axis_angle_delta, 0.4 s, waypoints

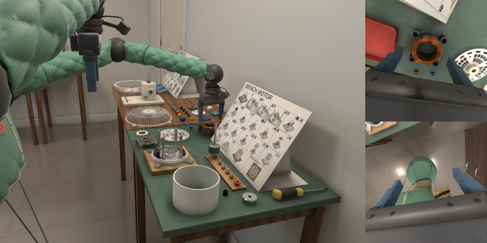R 454 -183 369, 0 0 -100, 0 -100 0, 110. L 931 263 80, 0 0 -100, -97 -23 0, 96. Camera 511 -947 540, 21 91 -35, 98 -22 3

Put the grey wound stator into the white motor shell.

right position: 0.0 0.0 0.0; rotation: 0.97 0.18 0.17 0.1
left position: -0.3 0.0 -5.0
